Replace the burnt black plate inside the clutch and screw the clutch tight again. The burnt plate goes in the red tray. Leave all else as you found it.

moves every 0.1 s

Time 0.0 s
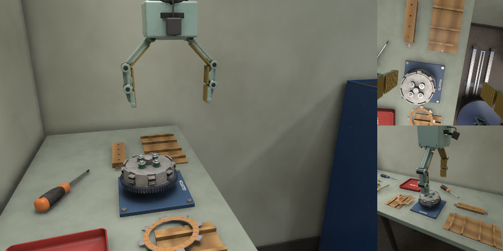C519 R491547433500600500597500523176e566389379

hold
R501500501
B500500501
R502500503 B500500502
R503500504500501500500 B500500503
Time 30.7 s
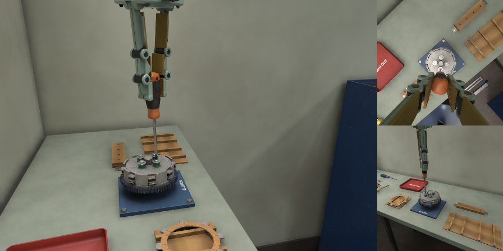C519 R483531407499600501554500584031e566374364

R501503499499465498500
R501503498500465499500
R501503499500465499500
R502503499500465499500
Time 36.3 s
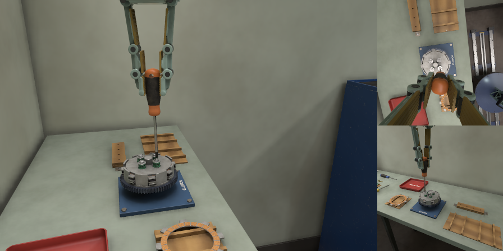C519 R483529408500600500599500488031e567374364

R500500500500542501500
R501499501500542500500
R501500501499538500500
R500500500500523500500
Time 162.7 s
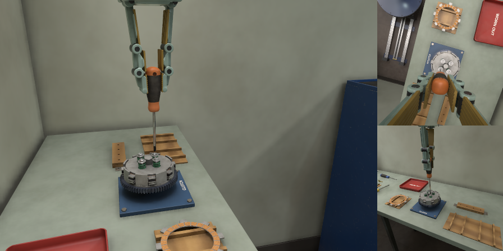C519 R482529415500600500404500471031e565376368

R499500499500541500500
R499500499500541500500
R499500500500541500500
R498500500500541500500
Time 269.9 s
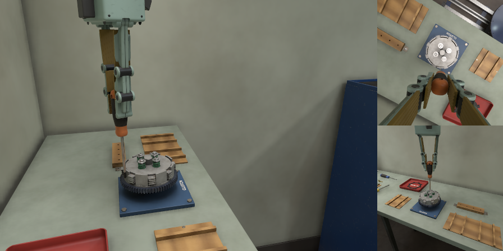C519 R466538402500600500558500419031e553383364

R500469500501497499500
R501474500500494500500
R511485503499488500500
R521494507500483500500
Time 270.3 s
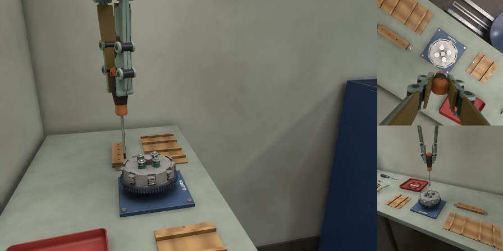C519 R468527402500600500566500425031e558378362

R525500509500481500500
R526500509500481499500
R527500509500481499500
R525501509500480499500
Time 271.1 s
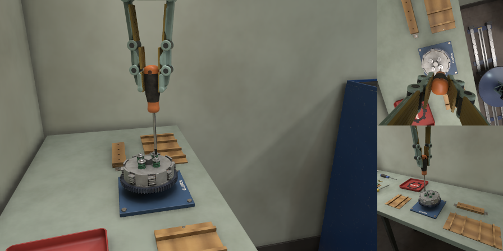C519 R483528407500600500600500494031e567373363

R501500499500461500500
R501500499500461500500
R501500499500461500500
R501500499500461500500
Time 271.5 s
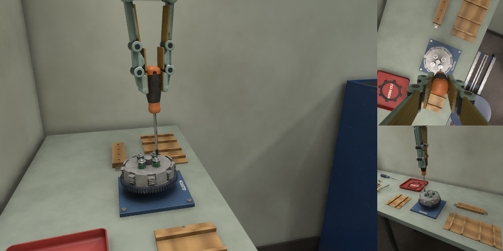C519 R483528407500600500586500551031e568373363

R501501500500461500500
R501501500500460500500
R501501500500460500500
R501500500500461500500
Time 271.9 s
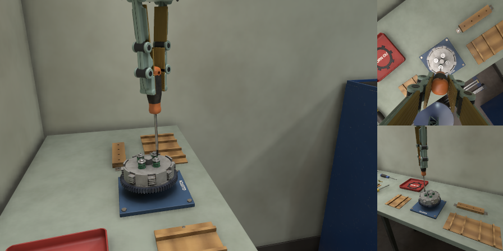C519 R484528406500600500542500591031e568373363

R501500501500461500500
R501500501500463500500
R500501501500474500500
R500501500500487500500
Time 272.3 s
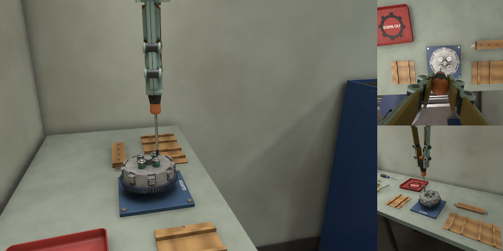C519 R484528407500600500492500600031e568373364

R500500500500495500500
hold
R500500500
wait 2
R499500500
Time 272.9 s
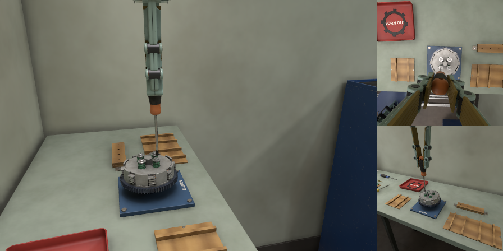C519 R484529407500600500488500599031e568373364

R498502500
R498503500
R499504500
R500505500
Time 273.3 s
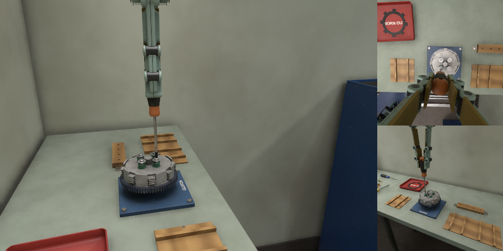C519 R483530407500600500488500599031e567373364

R500505500
hold
hold
R500503500500516500500
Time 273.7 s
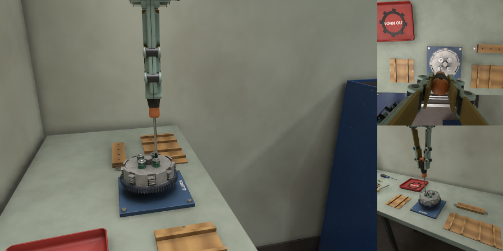C519 R483530407500600500488500599031e567374364

R500503500500533500500
R499503500500540500500
R499503500500541500500
R500503501500541500500
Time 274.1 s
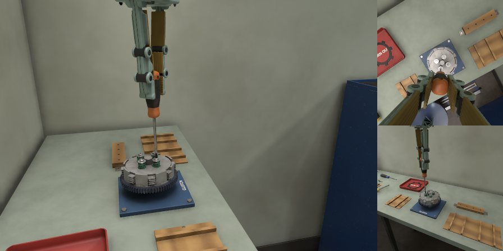C519 R483530407500600500548500588031e566374364

R500503501500541500500
R500503501499541500500
R500503501500541500500
R500503500500540500500
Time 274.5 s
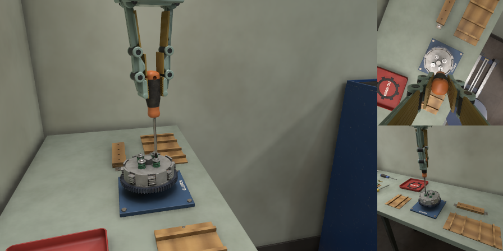C519 R483530407500600500590500545031e566374364

R500503500500540500500
R500503501500541500500
R501503501499541500500
R501503501499541500500
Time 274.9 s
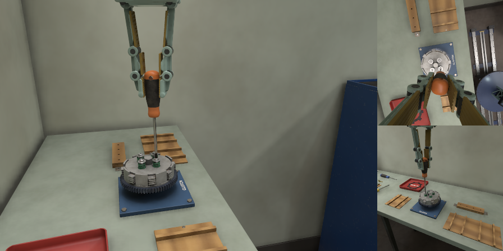C519 R483530408500600500599500486031e566374364

R501503500500541500500
R501503500500541500500
R501503500500541500500
R501503501499540500500
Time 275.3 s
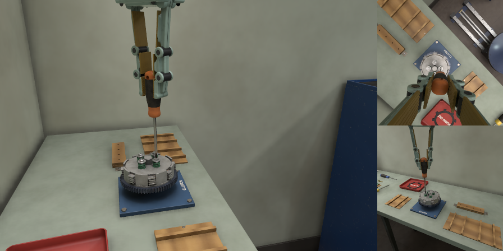C519 R483530408500600500573500431031e566374364

R501503500499540500500
R501503500500541500500
R501503500500541500500
R501503500500541500500
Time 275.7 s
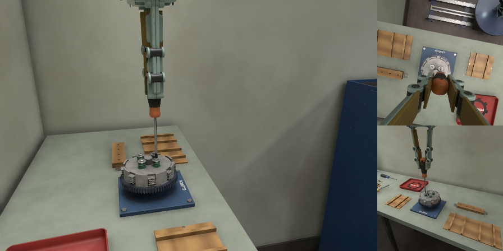C519 R484530408500600500521500402031e566374364

R501503500499541500500
R501502499500539500500
R501499499500523500500
R501495500500503500500
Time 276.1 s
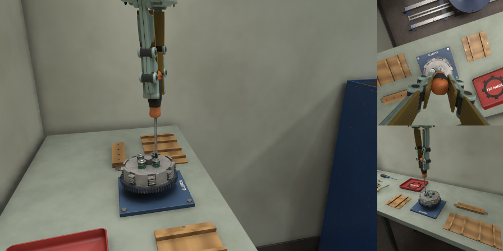C519 R484530408500600501478501402031e567374364

R500494501500482500500
R499497500500467500500
R499500500500460500500
R499500500500459500500
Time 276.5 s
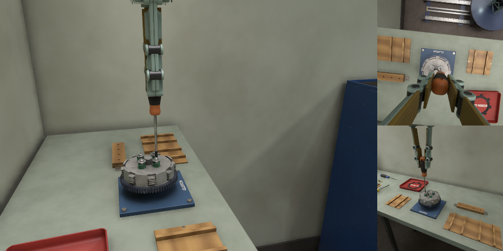C519 R484529408500600500527500404031e567373364

R499499500500459500500
R499500500500459500500
R499500500500459500500
R499500500500459500500
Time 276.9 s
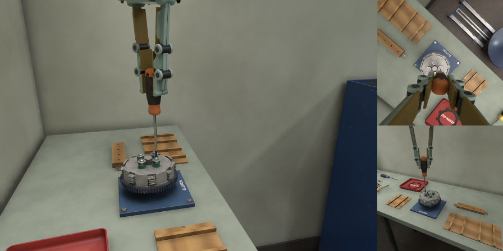C519 R483529408500600500578500438031e567373364

R499500500500459500500
R499500500500459500500
R500499499500459500500
R500499499500459500500
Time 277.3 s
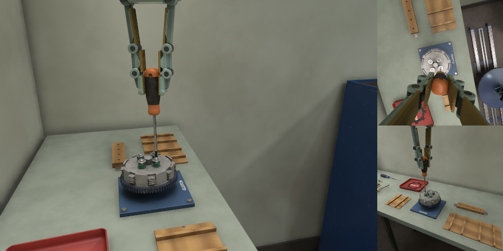C519 R483529408500600500600500495031e567373364

R500500499500459500500
R499500499500459500500
R500500499500459500500
R500499499501459500500
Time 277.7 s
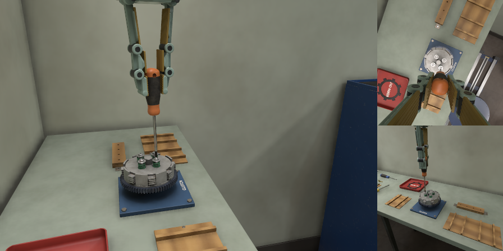C519 R483529407500600500584500555031e567373364

R500500500501459500500
R500500499500459500500
R501500499500459500500
R501500499500459500500
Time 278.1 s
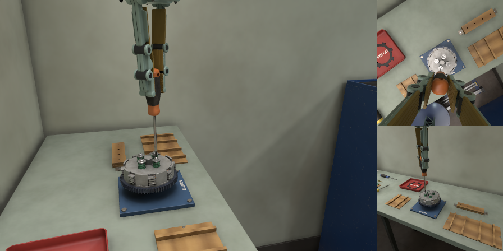C519 R483529407500600500536500593031e567373364

R501499500500458500500
R501500500500458500500
R501500500500459500500
R501500500500459500500
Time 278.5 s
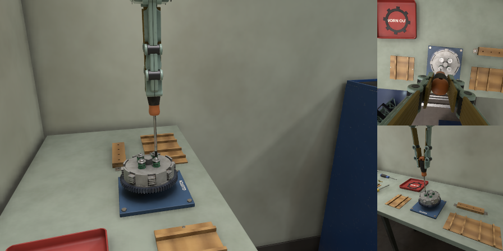C519 R483529407500600500474500597031e567373364

R501500500500459499500
R501500500500459500500
R500500500500459500500
R501499500501459500500
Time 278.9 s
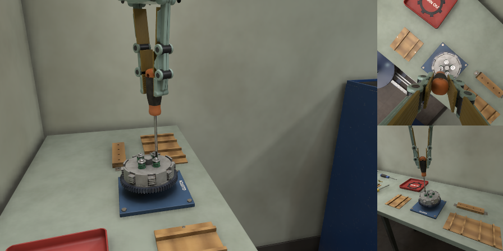C519 R484529407500600500423500563031e567373364

R501499500501459500500
R501500500500460500500
R500502501500472500500
R500505501500486500500
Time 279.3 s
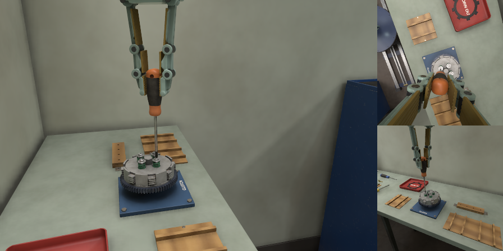C519 R484530407500600500402500520031e567373364

R500505500500494500500
R500504500
hold
hold
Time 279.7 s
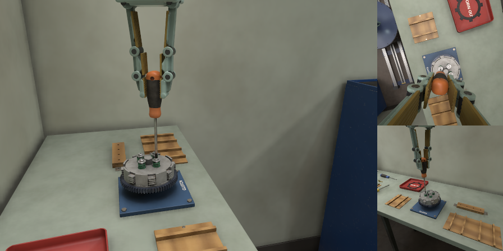C519 R484530407500600500401500516031e567373364

R500502499500517500500
R500502499500534500500
R500502499500541500500
R500502500499541500500
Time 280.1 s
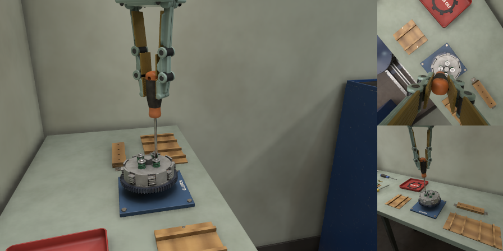C519 R484530407500600500420500560031e567373364

R499502500499541500500
R499502500500541500500
R499502499500541500500
R500502500500541500500
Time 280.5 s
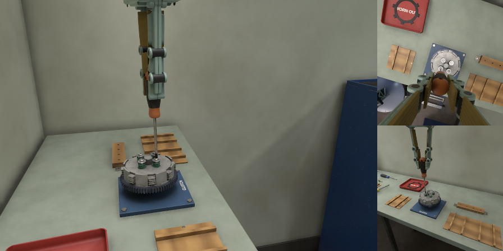C519 R483531407500600500468500595031e566374364

R500502500499541500500
R499502500499542500500
R499502500500541500500
R499502500500541500500
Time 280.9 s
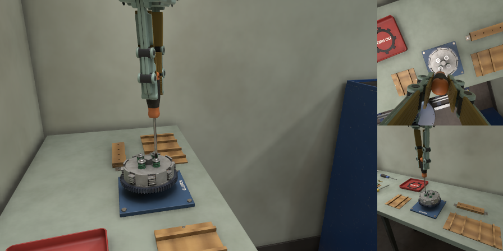C519 R483531407500600500528500596031e566374364

R500502500500541500500
R500502501499541500500
R500502501499541500500
R500502501500541500500
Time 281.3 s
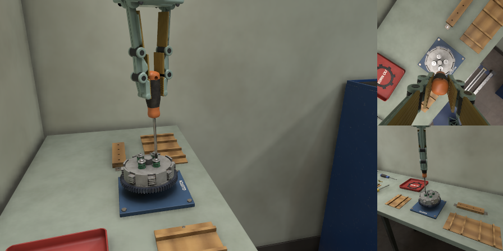C519 R483531407500600500578500563031e566374364

R500502500500541500500
R500502501500541500500
R500502501500541500500
R500502501500541500500
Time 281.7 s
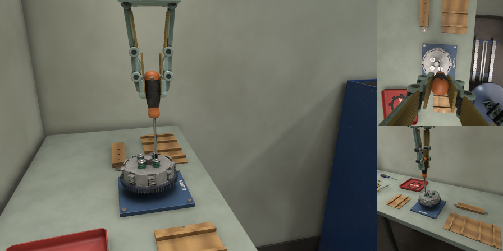C519 R483531408500600500600500507031e566374364

R500502501500542500500
R501502501500541500500
R501502500500541500500
R501502500500541500500
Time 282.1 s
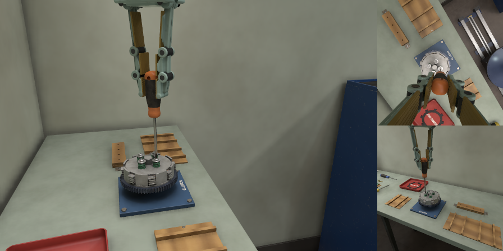C519 R483531408500600500586500448031e566374365

R501502500500541500500
R501502501500541500500
R501502501500541500500
R501502500500541500500
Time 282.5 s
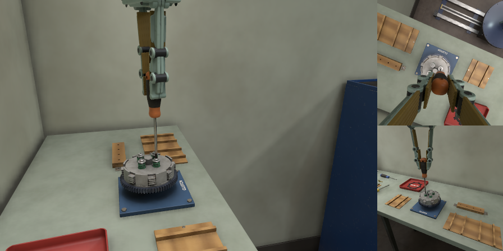C519 R483531408500600500541500409031e566374365

R501502500500541500500
R501502500500542500500
R501502500500541500500
R501500499500530500500
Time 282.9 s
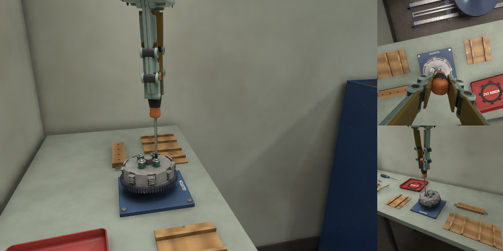C519 R484531408500600500483500401031e567374365

R500496500500512500500
R500494500500491499500
R500495500500472500500
R499499501500461500500
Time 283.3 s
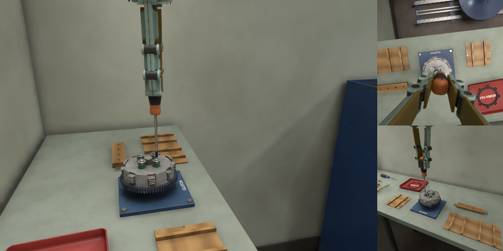C519 R484529408500600500506500400031e567373364

R499500501500459500500
R498500500500459500500
R499499500500459500500
R499500500500459500500
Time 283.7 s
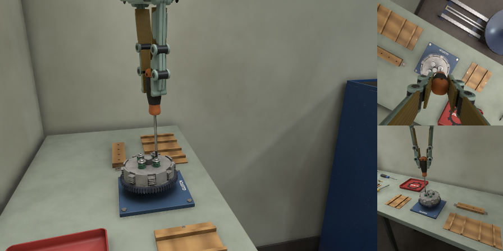C519 R483529408500600500563500422031e567373364

R499500500500459500500
R499500499500459500500
R499499499500459500500
R499499500500459500500
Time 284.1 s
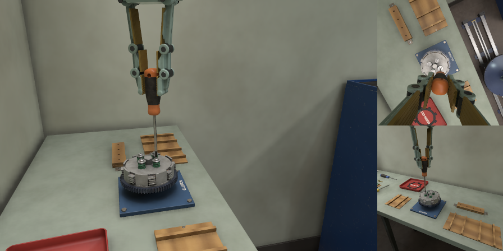C519 R483529408500600500596500474031e567374364

R500500500500459500500
R500500499500459500500
R500500499500459500500
R500499499500459500500
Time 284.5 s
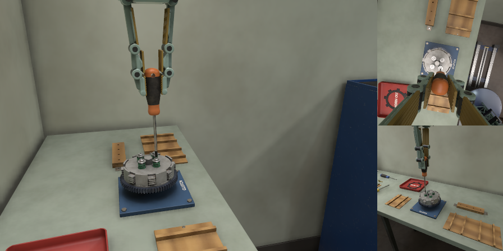C519 R483529407500600500594500535031e567373364

R500500499500459500500
R500500499500459500500
R500500499500458500500
R500500499500458500500
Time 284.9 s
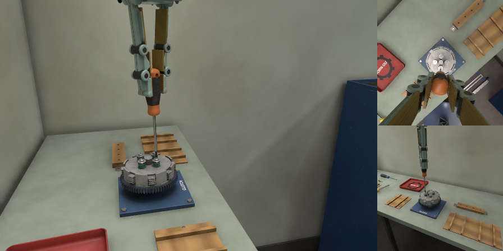C519 R483529407500600500555500583031e567373364

R501499499500459500500
R501500500500459500500
R501500500500459500500
R500500500500459500500
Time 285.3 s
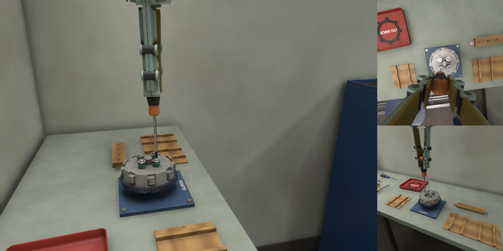C519 R483529407500600500496500600031e567373364

R501499499500459500500
R501500500500459500500
R501500500500459500500
R501500500500459500500
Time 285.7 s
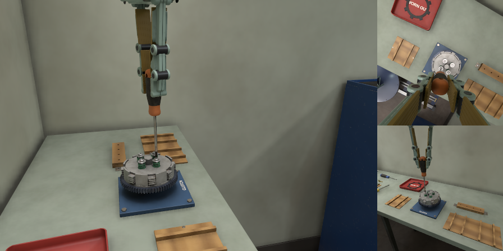C519 R484529407500600500438501579031e567373364

R501499500500459500500
R501500501501459500500
R501500501500459500500
R501501500500467500500
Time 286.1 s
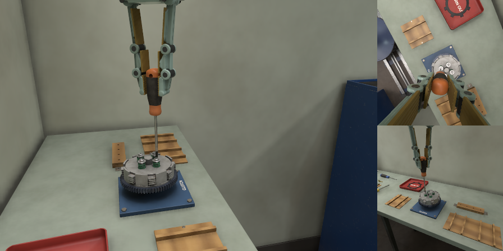C519 R484529407500600500404500529031e567373364

R500503500500480500500
R500505500500491500500
R500505500
R501503500
